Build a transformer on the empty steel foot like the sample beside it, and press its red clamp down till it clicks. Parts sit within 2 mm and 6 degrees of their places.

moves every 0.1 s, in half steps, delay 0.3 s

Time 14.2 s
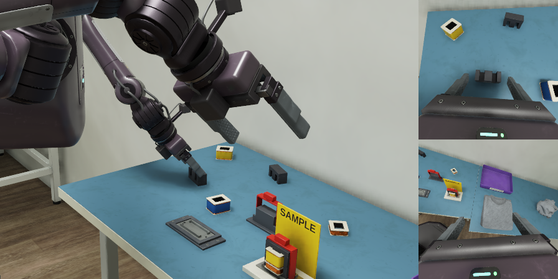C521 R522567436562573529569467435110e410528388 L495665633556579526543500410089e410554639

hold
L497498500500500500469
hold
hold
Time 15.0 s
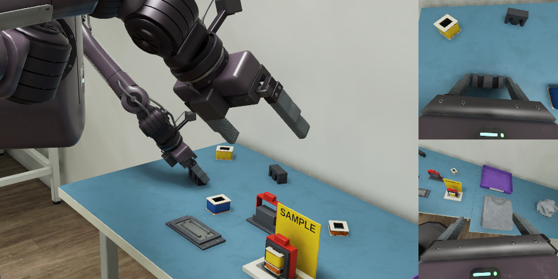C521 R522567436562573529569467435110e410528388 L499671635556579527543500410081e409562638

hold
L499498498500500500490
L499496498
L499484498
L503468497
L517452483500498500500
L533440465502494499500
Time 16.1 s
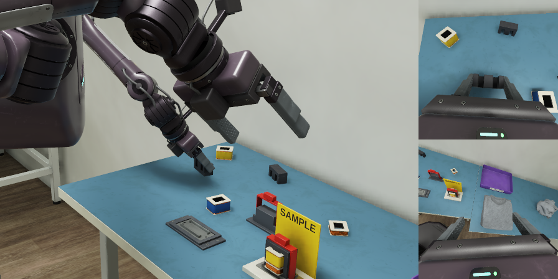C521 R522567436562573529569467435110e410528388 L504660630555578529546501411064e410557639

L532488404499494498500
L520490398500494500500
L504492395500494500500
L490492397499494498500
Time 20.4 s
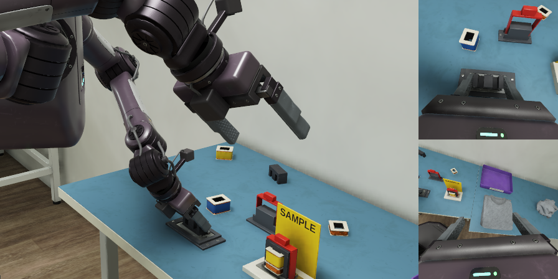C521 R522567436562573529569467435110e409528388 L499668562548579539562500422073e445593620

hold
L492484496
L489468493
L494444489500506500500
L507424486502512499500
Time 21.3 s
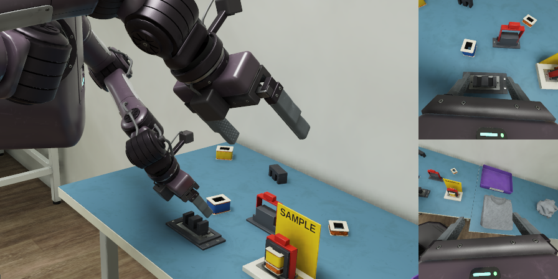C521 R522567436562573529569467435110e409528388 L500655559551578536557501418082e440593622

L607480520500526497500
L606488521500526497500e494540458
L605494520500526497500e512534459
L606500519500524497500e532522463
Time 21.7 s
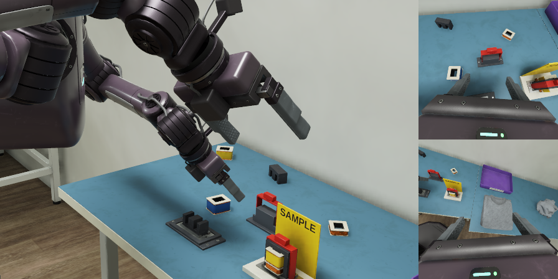C521 R522567436562573529569467435110e410528388 L518647561557578527543501410082e433599618

L608506517499524496500e550508472
L606514516499526496500e559496480
L602524514500526497500e564490481
L600534511499526498500
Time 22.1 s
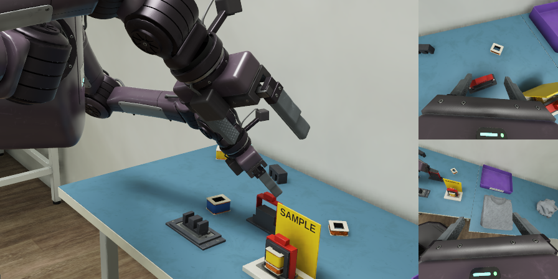C521 R522567436562573529569467435110e409528388 L544646566562577515523501403074e435607609

L589546504499524498500
L574552501499522496500
L550544498500518497500
L527528498499512498500
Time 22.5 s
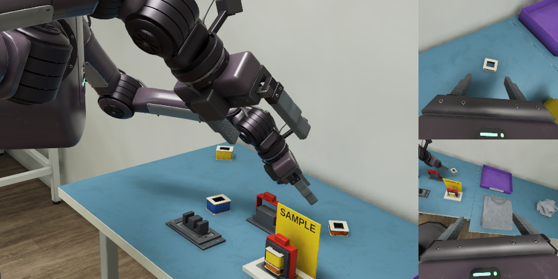C521 R522567436562573529569467435110e409528388 L567653569565576503504500400074e449605604

L512512498
hold
hold
hold
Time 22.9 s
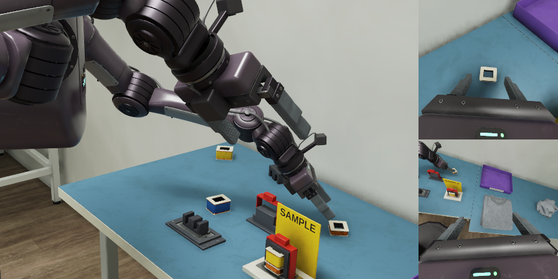C521 R522567436562573529569467435110e409528388 L577662568565576495492500400074e458603600

L506508501
L513520500502500499500
L523534499
L529544497
L526538500
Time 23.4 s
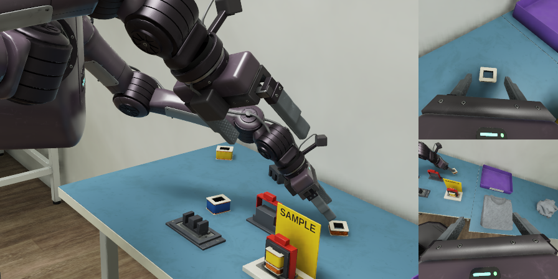C521 R522567436562573529569467435110e409528388 L577662568565575495492500400074e459602599

L516524500
L506510501
hold
hold
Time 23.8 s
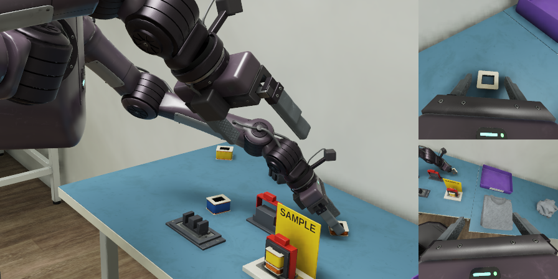C521 R522567436562573529569467435110e409528388 L584671567566575495492501400074e465601593

L497498503500500500471
hold
hold
hold
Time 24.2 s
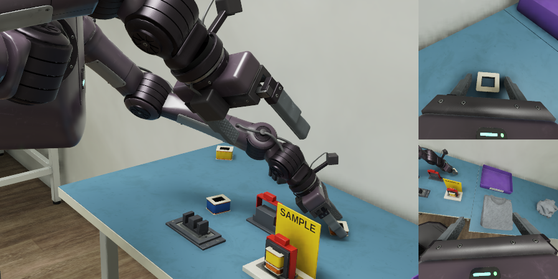C521 R522567436562573529569467435110e409528388 L585673567566575495492501400074e467601591

hold
hold
hold
hold
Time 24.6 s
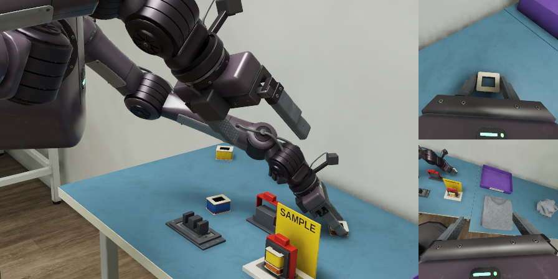C521 R522567436562573529569467435110e409528388 L585673567566575495492501400050e467601591

L497498500500500500495
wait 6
L498484501
L496466501
L485442494499506498500
L467426486500514500500e472502536
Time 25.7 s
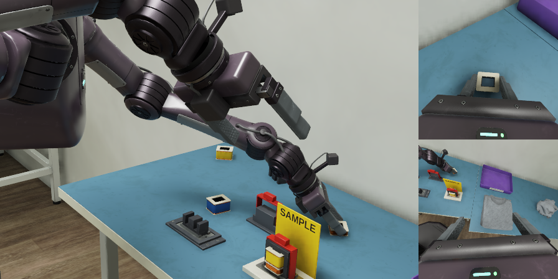C521 R522567436562573529569467435110e409528388 L585673567565575495492501400049e467601591

L445426478500520500500e461506540
L426434470500524500500
L412448469500524500500
L405460470498524501500
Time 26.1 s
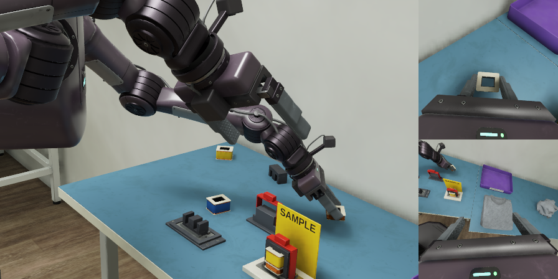C521 R522567436562573529569467435110e409528388 L580659565565575491485501401049e463601597

L402470475498524501500
L397476479500526500500e438496541
L395480483500526500500
L392484488498524501500
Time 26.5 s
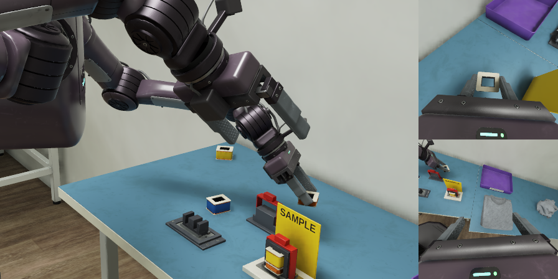C521 R522567436562573529569467435110e409528388 L561649558563575479468501405049e451602608

L391488494498524501500
L391494497500526500500
L392498501500526500500
L391504507498524501500
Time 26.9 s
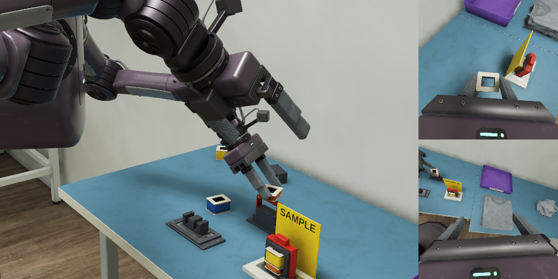C521 R522567436562573529569467435110e409528388 L541645555559575470453501412049e436599618

L395516514498524501500
L402530519500524500500
L422548518500524500500
L442562514500522500500
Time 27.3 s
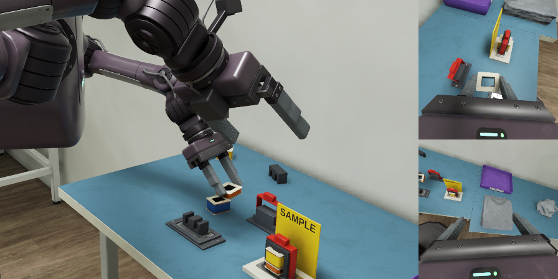C521 R522567436562573529569467435110e409528388 L517645556552575459437501422049e421587629

L468554508500516500500
L487536503500508500500
L494518499500504500500
hold
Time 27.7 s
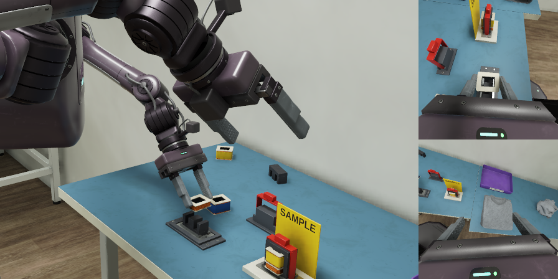C521 R522567436562573529569467435110e410528388 L499656560542576450423501436049e412576634

hold
hold
hold
L500502500
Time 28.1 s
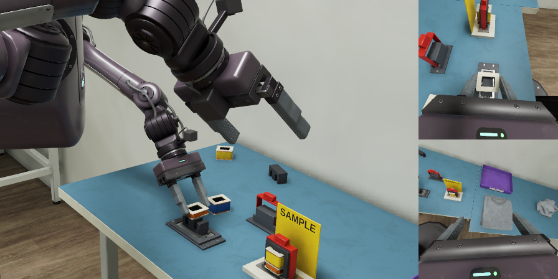C521 R522567436562573529569467435110e410528388 L498660560541575449421501438049e411578634

L500506500
L500506500
L499506498
L497506500
L498506501
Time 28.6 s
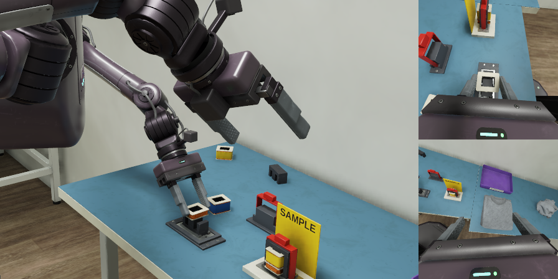C521 R522567436562573529569467435110e410528388 L498661560541575449421501438049e412578633

L497506500
L497504500
L497506500
L497510500
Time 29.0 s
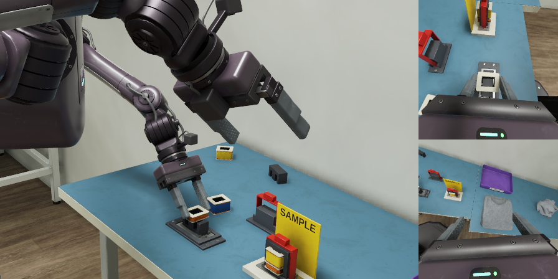C521 R522567436562573529569467435110e410528388 L498662560541575449421501438049e412580633

L498510501
L500510500
L500510500
L498508501
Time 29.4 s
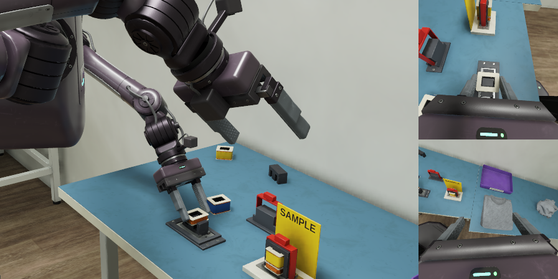C521 R522567436562573529569467435110e410528388 L498664560541575449421501438049e412581632

L498508501
L497510500
hold
hold
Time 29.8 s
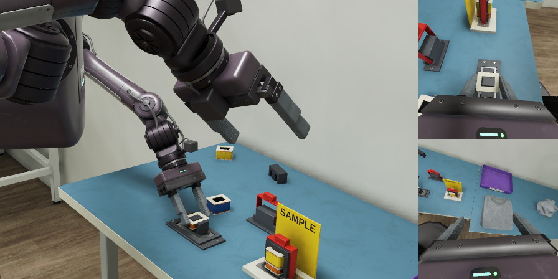C521 R522567436562573529569467435110e410528388 L498666560541575449421501438049e412582632

hold
L497498500500498500519
hold
L498500501500500500500
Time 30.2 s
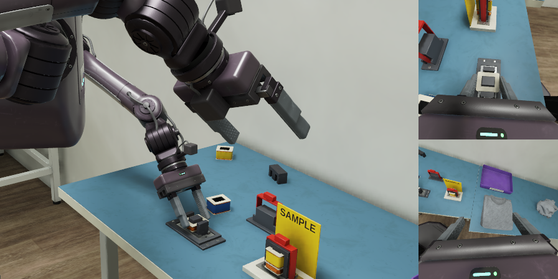C521 R522567436562573529569467435110e410528388 L498668560541575449421501438049e412583631

hold
hold
hold
hold
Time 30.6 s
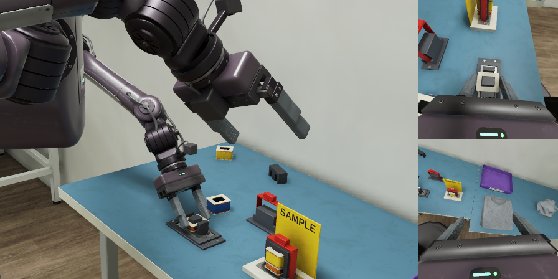C521 R522567436562573529569467435110e410528388 L498668560541575449422501438059e412583631

hold
L494484505
L490468513
L488452539500496500500
L488444564500490500497
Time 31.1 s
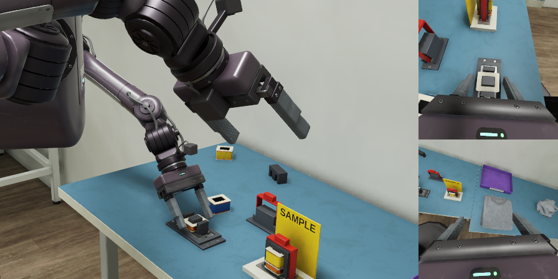C521 R522567436562573529569467435110e410528388 L498668560541575449422501438068e412583631

L495454588500484500500
L502470602500482500500
L508484610501480502500
L511490613501480502500
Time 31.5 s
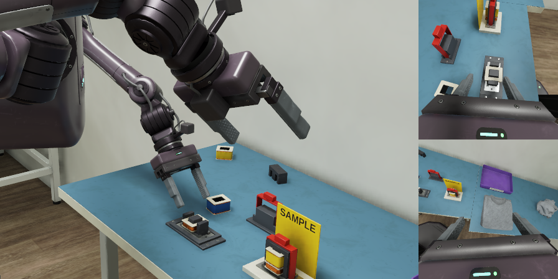C521 R522567436562573529569467435110e410528388 L496659568543576451424501435068e410569637

L511494613500480500500
L511496613500480500500
L509498612501480502500
L511498613503478500500
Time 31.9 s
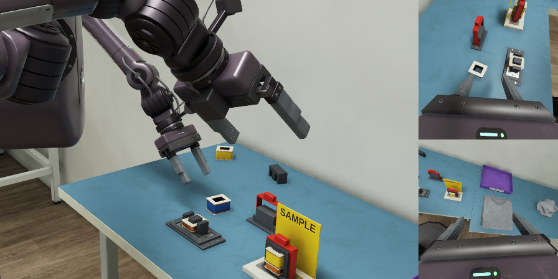C521 R522567436562573529569467435110e410528388 L498654595550576459436500423065e412549640

L509498612500478500500
L509498612500480500500
L511498613501480502500
L509498612501480502500
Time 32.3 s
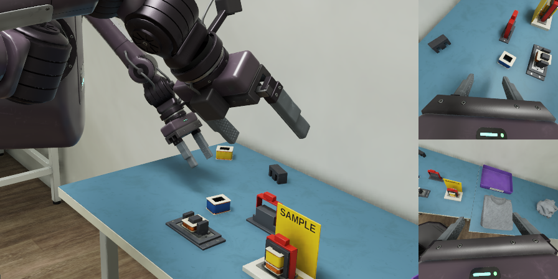C521 R522567436562573529569467435110e409528388 L501654621555577468449500414065e413542640

L511498610501480502500
L512500612501480502500
L513502613503480500500
L516506611503478500500
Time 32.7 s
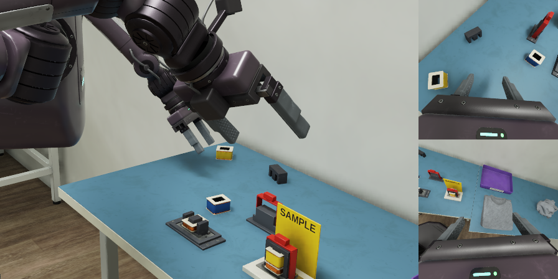C521 R522567436562573529569467435110e409528388 L504653646559578476463500407065e413544640

L522518593501480502500
L527528574501484502500
L530530545501488502500
L527526520501490502500
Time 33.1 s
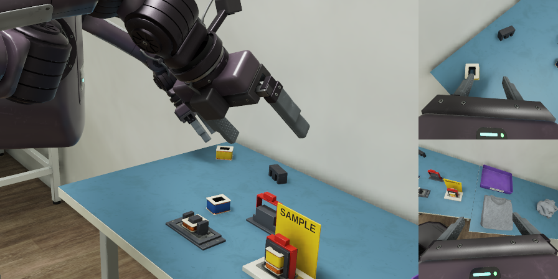C521 R522567436562573529569467435110e410528388 L508655671561578487478500402065e412559639

L515518506
L503506500
hold
hold
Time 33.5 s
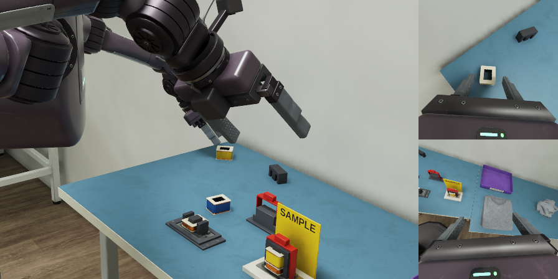C521 R522567436562573529569467435110e410528388 L514661679561578491486500401065e423573636

hold
hold
hold
hold
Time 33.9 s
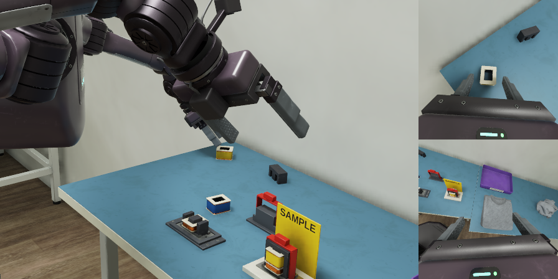C521 R522567436562573529569467435110e409528388 L514662680561579492487500401065e424574635

L497496497
hold
hold
L499498498
L503504497
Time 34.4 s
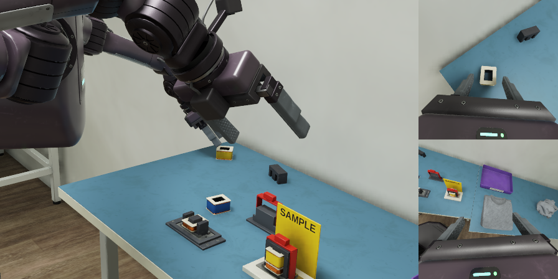C521 R522567436562573529569467435110e409528388 L514662679561579492487500401065e424574636

L507514496
L516526494500498500500
L522532495
L519528495
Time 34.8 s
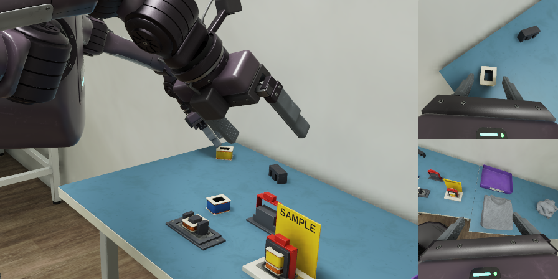C521 R522567436562573529569467435110e409528388 L515663679561579492487500401065e424575635

L512516498
L503506497
hold
hold
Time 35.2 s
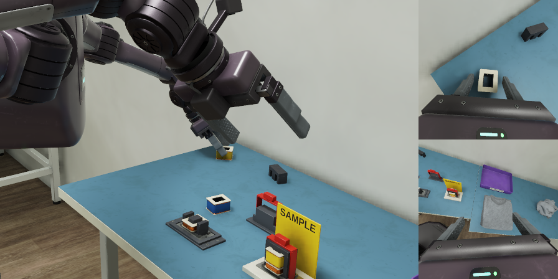C521 R522567436562573529569467435110e409528388 L519670679561579492488500401065e432579633

L499498498500500500473
L499498498
hold
hold
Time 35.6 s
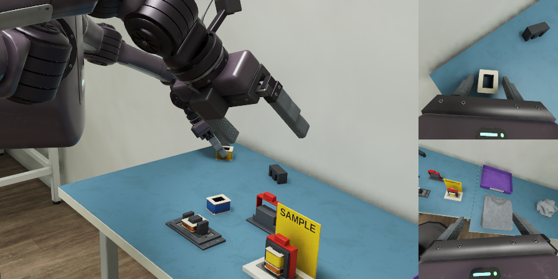C521 R522567436562573529569467435110e409528388 L519670679561579492488500401065e433580632

hold
hold
hold
hold
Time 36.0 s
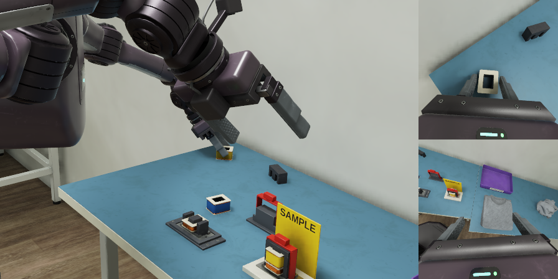C521 R522567436562573529569467435110e409528388 L520670679561579492487500401044e434580632

L499498498500500500494
hold
hold
L500482497
L502466493
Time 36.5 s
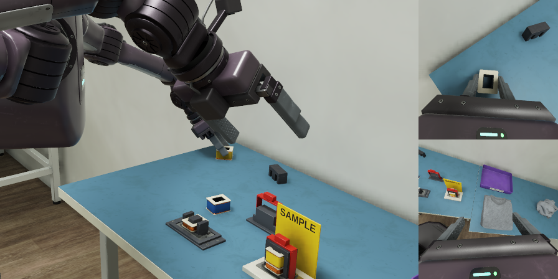C521 R522567436562573529569467435110e409528388 L520670679561579492487500401042e434580632

L508450472500494500500
L519442448500490500500e436482514
L527446423502486499500
L530460405500484497500
